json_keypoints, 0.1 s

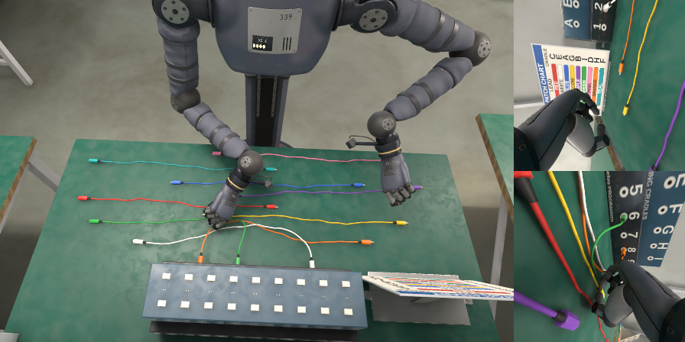R 422 -174 801, 0 -69 -72, 100 -1 1, 1, tips 17 36 106, 18 59 108, 7 44 64, -10 41 58, -22 41 52. L 386 389 909, 20 67 -72, -96 28 0, 9, tips 18 -30 106, 17 -65 108, 7 -43 74, -10 -41 66, -21 -39 60. Base. Camera 791 -37 1760, -49 1 -87, -2 100 2
{"right": {"points": [421.9, -90.9, 888.0, 411.5, -173.8, 801.3, 432.4, -174.1, 801.6], "thumb": [17.1, 35.7, 105.9], "index": [18.2, 59.3, 107.6], "middle": [6.5, 43.9, 64.3], "ring": [-9.7, 40.8, 57.5], "little": [-21.7, 41.1, 52.0]}, "left": {"points": [362.2, 309.5, 995.3, 371.8, 393.5, 908.9, 399.9, 385.2, 908.9], "thumb": [18.0, -29.6, 106.4], "index": [17.4, -64.8, 108.2], "middle": [6.7, -43.2, 73.7], "ring": [-9.8, -40.7, 66.0], "little": [-21.1, -38.9, 59.6]}, "base": [0.0, 0.0, 0.000]}

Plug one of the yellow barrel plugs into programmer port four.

{"right": {"points": [421.5, -90.0, 898.9, 411.2, -173.2, 812.4, 431.2, -173.2, 812.4], "thumb": [20.6, 54.9, 93.1], "index": [23.2, 37.4, 93.3], "middle": [6.5, 44.9, 62.9], "ring": [-9.7, 41.7, 55.8], "little": [-21.5, 41.7, 51.2]}, "left": {"points": [362.5, 309.3, 995.2, 372.1, 393.3, 908.8, 400.3, 384.9, 908.8], "thumb": [18.5, -30.0, 106.7], "index": [17.1, -63.8, 108.1], "middle": [6.7, -43.2, 73.8], "little": [-20.8, -38.9, 59.7]}, "base": [0.0, 0.0, -0.001]}
